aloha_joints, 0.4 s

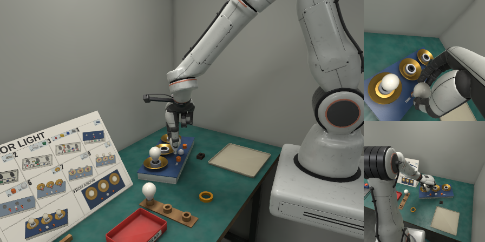R joints -5 16 124 -71 45 100, 570 -65 140, -1 1 -100, 51 -86 -1, 35, tips 21 38 177, 34 93 178, 9 95 178, -15 61 80, -31 59 72. Torso joints 576. Base. Camera 151 775 594, 39 -84 -37, -91 -41 -1
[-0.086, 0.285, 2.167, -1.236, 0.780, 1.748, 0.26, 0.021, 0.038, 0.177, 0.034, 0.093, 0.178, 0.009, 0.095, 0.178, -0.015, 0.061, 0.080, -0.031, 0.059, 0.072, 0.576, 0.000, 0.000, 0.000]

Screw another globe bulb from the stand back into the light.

[0.129, 0.331, 2.075, -1.221, 0.402, 1.438, 0.15, 0.022, 0.057, 0.172, 0.032, 0.085, 0.176, 0.009, 0.085, 0.175, -0.015, 0.061, 0.079, -0.030, 0.059, 0.072, 0.576, 0.000, 0.000, 0.000]
